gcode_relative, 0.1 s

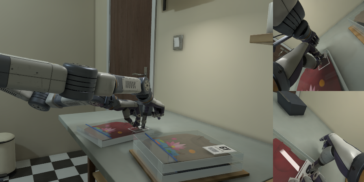R 801 -5 846, 11 12 -99, 93 33 15, 76, tips 15 -17 121, 15 106 124, 6 43 74, -10 40 66, -22 39 60. L 697 -35 857, 42 9 -91, -90 -7 -42, 0, tips 16 -39 124, 24 -52 125, 6 -52 125, -10 -42 60, -22 -40 54. Base. Camera 245 -830 1118, 49 86 -13, 87 -49 3

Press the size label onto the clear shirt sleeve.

T1 G91 G1 X0.0 Y0.0 Z0.0 A0.0 B0.0 C0.0 S60.8
T1 M100 (thumb) 0.6 2.0 0.0
T2 G91 G1 X0.0 Y0.0 Z0.0 A0.0 B0.0 C0.0 S3.9
T2 M100 (thumb) -0.9 3.1 0.3
T2 M100 (index) 0.3 -1.9 0.2
T2 M100 (middle) 0.0 -1.7 0.2
